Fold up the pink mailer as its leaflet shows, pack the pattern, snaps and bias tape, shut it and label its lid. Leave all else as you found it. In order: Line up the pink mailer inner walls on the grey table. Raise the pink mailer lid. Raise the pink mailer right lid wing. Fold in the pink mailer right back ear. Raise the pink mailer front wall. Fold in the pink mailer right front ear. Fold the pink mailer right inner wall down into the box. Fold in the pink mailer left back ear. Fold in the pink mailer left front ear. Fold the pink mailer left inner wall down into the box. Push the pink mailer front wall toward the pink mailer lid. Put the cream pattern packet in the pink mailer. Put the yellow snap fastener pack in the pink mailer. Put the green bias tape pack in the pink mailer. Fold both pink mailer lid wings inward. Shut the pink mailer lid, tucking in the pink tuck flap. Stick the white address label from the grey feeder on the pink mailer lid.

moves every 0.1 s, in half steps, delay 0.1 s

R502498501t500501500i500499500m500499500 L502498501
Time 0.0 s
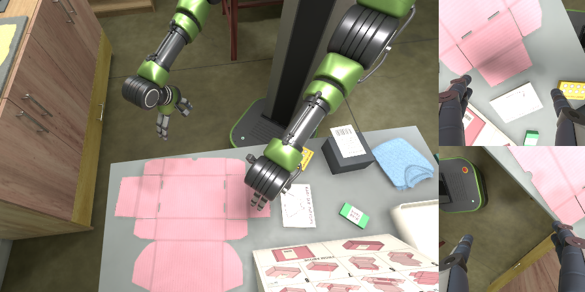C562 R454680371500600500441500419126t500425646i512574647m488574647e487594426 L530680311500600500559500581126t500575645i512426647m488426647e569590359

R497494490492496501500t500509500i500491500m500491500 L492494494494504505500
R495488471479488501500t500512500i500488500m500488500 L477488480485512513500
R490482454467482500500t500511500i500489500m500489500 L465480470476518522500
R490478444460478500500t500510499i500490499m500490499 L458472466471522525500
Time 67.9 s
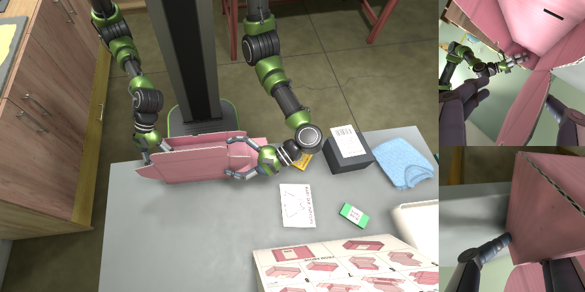C562 R443697335539571442592474530003t500493641i512514642m488512646e398648449 L500673332403514520488547412076t500547645i512455647m488455647e527643416

R498526503t500513494i500491496m500480491 L499524502505490496500
Rt500515493i500495499m500481492 L498524503
Rt500514493 L498522506
Rt500513494m500481492 L498520509501498498500t500497500
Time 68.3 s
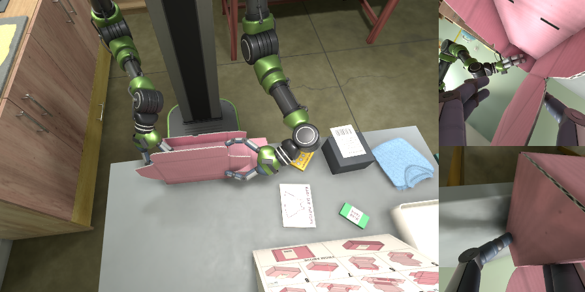C562 R443698335539571442592474530003t500494641i512516643m488514647e398648449 L500677332402515516493549413075t500547645i512455647m488455647e526644418

L500518510
Rt500511495 L499518512
L499518512
L498514509
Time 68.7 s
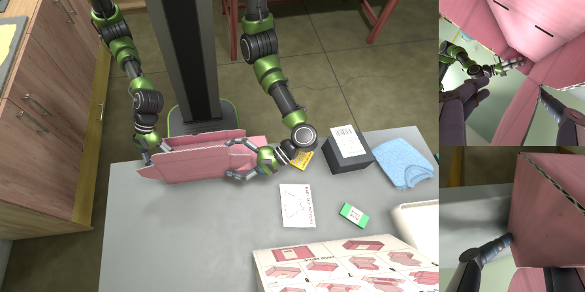C562 R443698334539571442592474530003t500495640i512516643m488515647e398648449 L500680334402516515494549413074t500546645i512455647m488455647e526644419

Lt500499500
hold
hold
hold
L519496492502496501500
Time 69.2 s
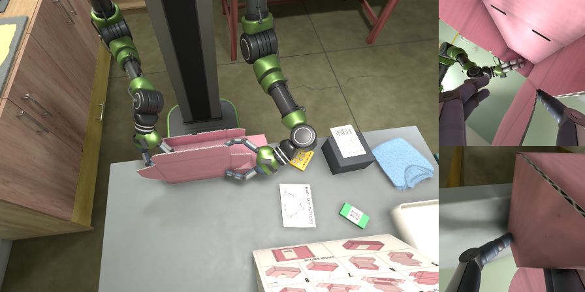C562 R443698335539571442592474530003t500495640i512516643m488515647e398648449 L500681334402516515494549413074t500546645i512455647m488455647e526645420

L542494484503490500500t500499500
L575494487506488499500
L598496497508488499500t500501500
L609498505513490500500
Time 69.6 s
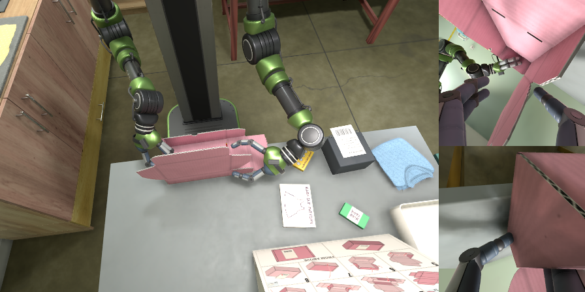C562 R443698335539571442592474530003t500495640i512516643m488515647e398648449 L507681332402516511498551414074t500545645i512455647m488455647e528644418

L606500510517490498500
L580502511527490498500
L551502509536488495500
L525504507544486496500
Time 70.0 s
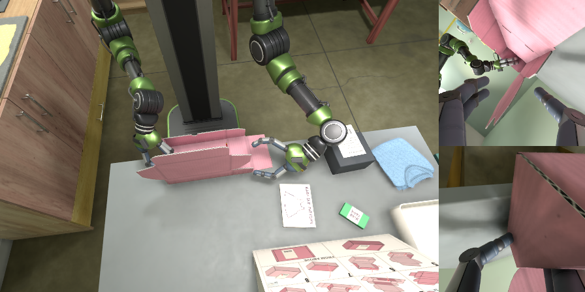C562 R443698335539571442592474530003t500495640i512516643m488515647e398648449 L523681334401515507504560420074t500546645i512455647m488455647e534642416

L514504505546484495500
L508504503546484495500
L505504504548484496500
L500506503547486498500
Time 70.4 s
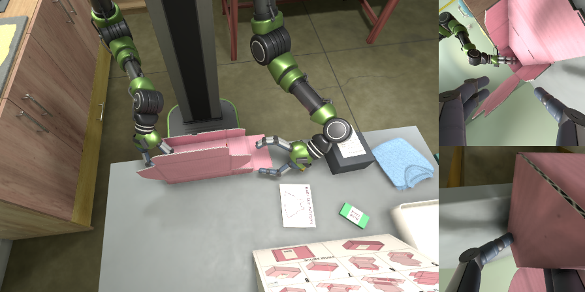C562 R443698335539571442592474530003t500495640i512516643m488515647e398648449 L526681334401516502511578438074t500546645i512455647m488455647e535642416

L500506503547486498500
L498508503547486498500
L498508503547484498500
L496508502547484501500
